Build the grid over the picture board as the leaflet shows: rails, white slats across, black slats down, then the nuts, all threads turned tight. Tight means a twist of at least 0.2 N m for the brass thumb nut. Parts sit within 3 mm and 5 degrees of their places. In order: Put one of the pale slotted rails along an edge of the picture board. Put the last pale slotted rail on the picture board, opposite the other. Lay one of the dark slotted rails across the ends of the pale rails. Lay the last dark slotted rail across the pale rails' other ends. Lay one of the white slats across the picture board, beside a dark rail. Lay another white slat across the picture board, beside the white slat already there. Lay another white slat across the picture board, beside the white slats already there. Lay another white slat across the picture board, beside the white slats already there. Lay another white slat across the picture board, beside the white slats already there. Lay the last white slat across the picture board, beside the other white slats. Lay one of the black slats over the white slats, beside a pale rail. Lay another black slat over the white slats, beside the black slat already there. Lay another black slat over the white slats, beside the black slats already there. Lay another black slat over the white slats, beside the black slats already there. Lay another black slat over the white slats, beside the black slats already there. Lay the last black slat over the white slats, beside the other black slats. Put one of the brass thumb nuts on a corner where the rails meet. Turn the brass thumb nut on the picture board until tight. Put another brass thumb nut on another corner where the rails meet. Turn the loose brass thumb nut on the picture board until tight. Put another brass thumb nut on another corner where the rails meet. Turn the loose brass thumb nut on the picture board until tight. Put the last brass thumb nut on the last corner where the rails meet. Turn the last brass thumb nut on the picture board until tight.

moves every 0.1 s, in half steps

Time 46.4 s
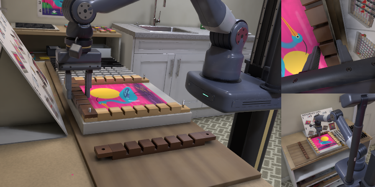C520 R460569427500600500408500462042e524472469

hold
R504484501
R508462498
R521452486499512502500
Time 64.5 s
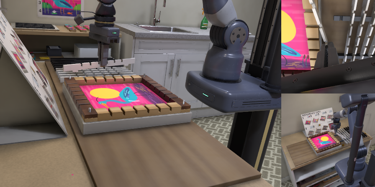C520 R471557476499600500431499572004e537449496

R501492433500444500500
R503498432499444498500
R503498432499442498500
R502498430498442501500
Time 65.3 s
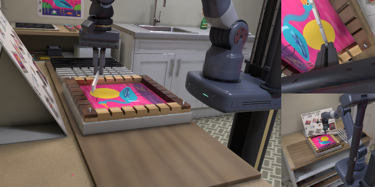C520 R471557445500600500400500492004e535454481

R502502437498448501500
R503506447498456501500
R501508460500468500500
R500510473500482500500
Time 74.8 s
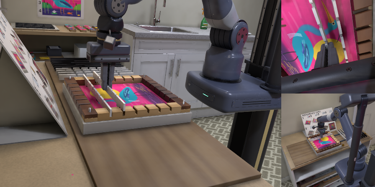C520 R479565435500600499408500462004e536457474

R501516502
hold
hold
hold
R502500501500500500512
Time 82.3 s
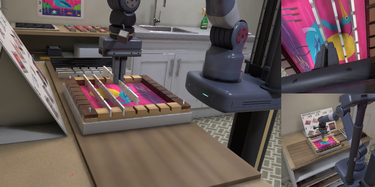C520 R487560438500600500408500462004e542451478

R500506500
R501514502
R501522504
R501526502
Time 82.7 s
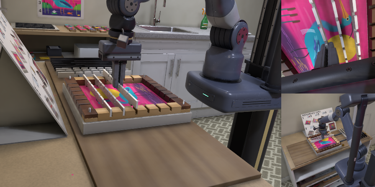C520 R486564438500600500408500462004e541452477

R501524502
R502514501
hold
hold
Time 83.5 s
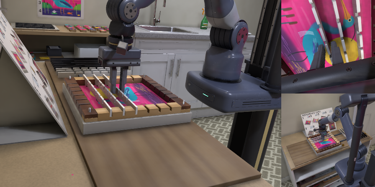C520 R486567438500600500408500462016e540454476

R498488509500504500500
R495468518500508500500
R487460541500522500500
R479470569500544500500
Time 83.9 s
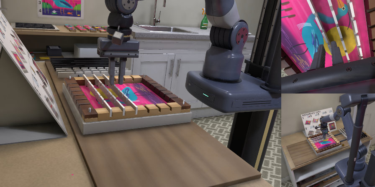C520 R484561444500600500403500474016e541451479

R470484588500558500500
R469494593500562500500
R469498593500562500500
R469500593500562500500
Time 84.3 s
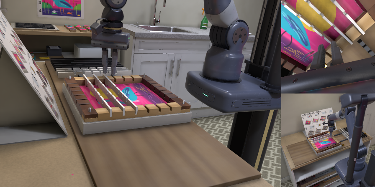C520 R477560465500600499402500521016e540449489

R470500590502560499500
R470498590502560499500
R469500593502560501500
R469500593501560502500
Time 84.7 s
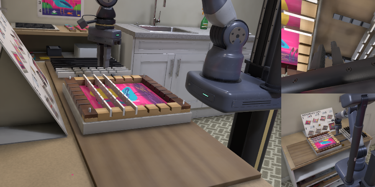C520 R470560485500600500422500563016e536449498

R470502588500560500500
R470506588502560499500
R473514577502550499500
R479522563501540502500
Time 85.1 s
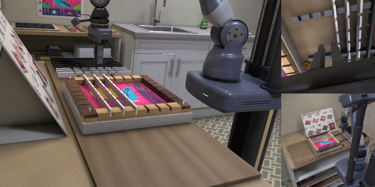C520 R464563503500600500454501589016e532452506

R486524544501526502500
R495524525
R498518509
R501508502500500500500
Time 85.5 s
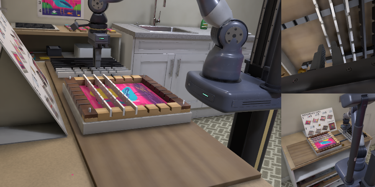C520 R462568508500600500462500592016e528454508

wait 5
R502498499
hold
hold
hold
R502506501
R501514502
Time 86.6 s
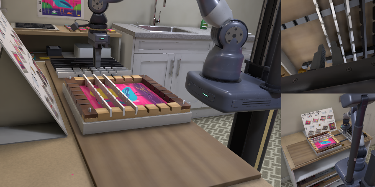C520 R462568508500600500462500592016e528455508

R500518500501500502500
R500518500
R502524501
R502528501
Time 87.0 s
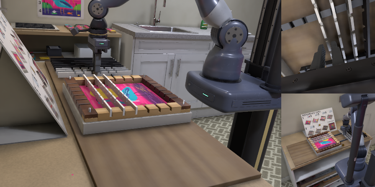C520 R462573508499600500462500592016e525457508

R502520499
R500508500
hold
hold
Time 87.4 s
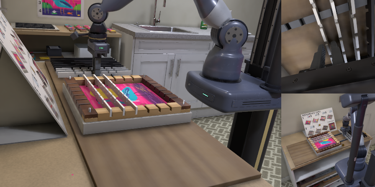C520 R462576508499600500462500592016e524458508

R502498501500500500484
hold
hold
hold
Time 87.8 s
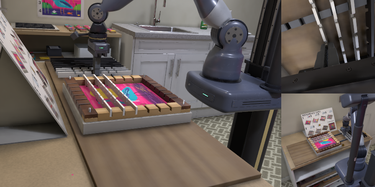C520 R462576508499600500462500592004e524458508

hold
hold
R502474499
R503446497500498500500
R509426483500486500500
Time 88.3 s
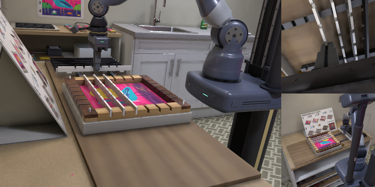C520 R462568507499600500460500592004e527455508

R517422466500472500500
R530440445500458500500
R538464430499448498500
R539484422499444498500
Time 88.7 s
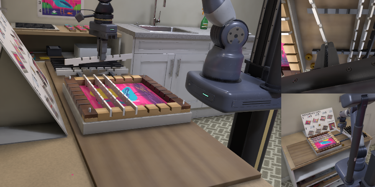C520 R469557494499600500431500573004e536448503

R543494419500442500500
R543498419500442500500
R541498419500442500500
R541500419499444498500
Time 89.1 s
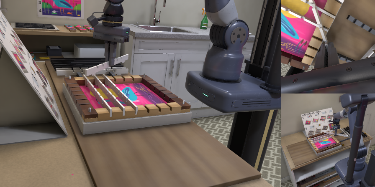C520 R478557475499600501407499536004e542446496

R541500419498444499500
R542500417498442499500
R543498419499444498500
R540500424500446500500
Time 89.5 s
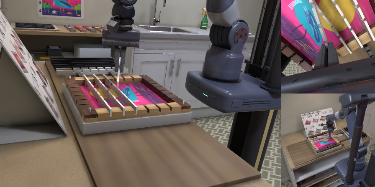C520 R487557456500600501400500493004e546446488

R537504428498448501500
R533506436498456499500
R525508451499466498500
R518512468500482500500
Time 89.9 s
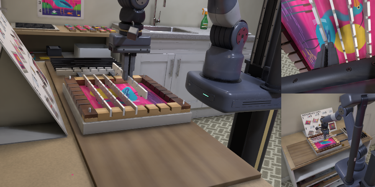C520 R493559443500600501407500463004e547447482

R511514482498494501500
R504508493
hold
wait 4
R501498504
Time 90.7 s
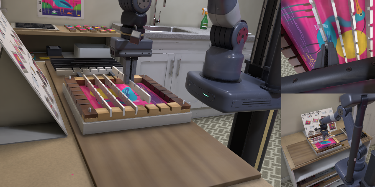C520 R494560441500600500408500462004e547448480

hold
hold
hold
R501502502
R501506502
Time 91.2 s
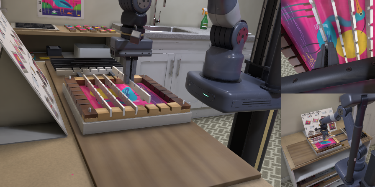C520 R494561441500600500408500462004e547448480

R501514502
R501522502
R501526502
R501524502
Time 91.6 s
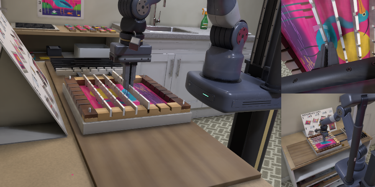C520 R494564441500600500408500462004e545449479

R501514502
R501504502
hold
hold
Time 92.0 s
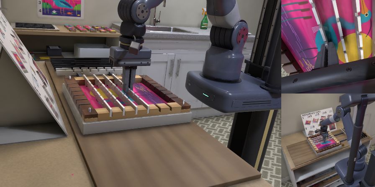C520 R494567441500600500408500462004e544450478

R501500502500500500512
hold
hold
hold
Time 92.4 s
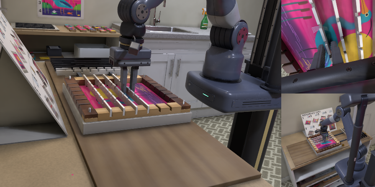C520 R494568441500600500408500462016e544450478

R498486507500502500500
R494464516500504500500
R483458541500520500500
R467472572500542500500
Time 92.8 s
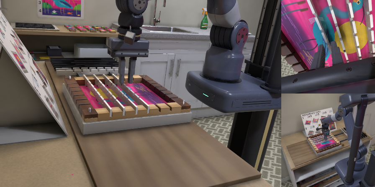C520 R491561448500600500404500473016e546448482

R458488592500558500500
R456496597500562500500
R454498597501562502500
R454498599501562502500
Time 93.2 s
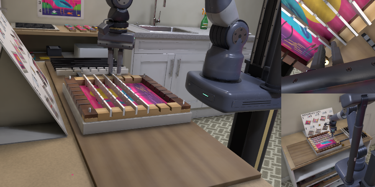C520 R481560469500600499402500520016e542447491

R458498596502560499500
R457500594502562499500
R455500595502562499500
R455500595500560500500
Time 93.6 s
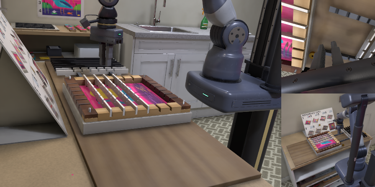C520 R471560490500600500422501562016e537448500

R456502597501562502500
R457506594502560501500
R462514582502552499500
R469522565500540500500
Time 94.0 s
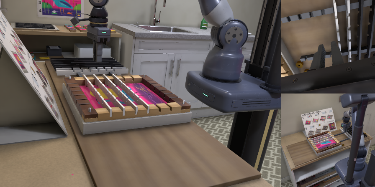C520 R462563510500600499455501589016e530452509

R480524546501524502500
R489524526502510501500
R497520509
R501508502500500500500
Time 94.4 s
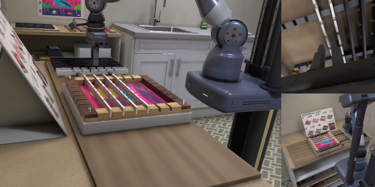C520 R459568515500600500462500592016e526456511

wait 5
R502500499
hold
hold
R502498499
hold
R502500499
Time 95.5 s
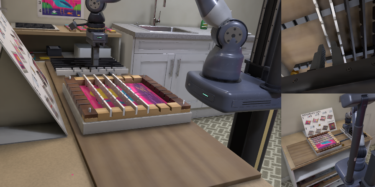C520 R460568514500600500462500592016e526456511

R502506501
R501512502501500502500
R500516500
R500518500
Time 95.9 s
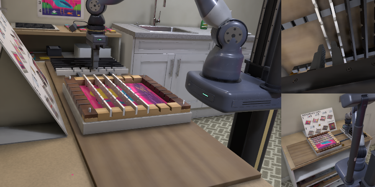C520 R460570514500600500462500592016e525457511

R500524500
R501528502
R502520501
R502508501
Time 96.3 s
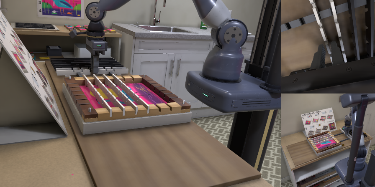C520 R459575515500600500462500592016e522459512

R502500499
hold
R500498500498500501484
hold
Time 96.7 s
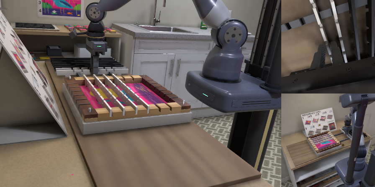C520 R459576514499600500462500592016e522460512

hold
hold
hold
hold
R502472499
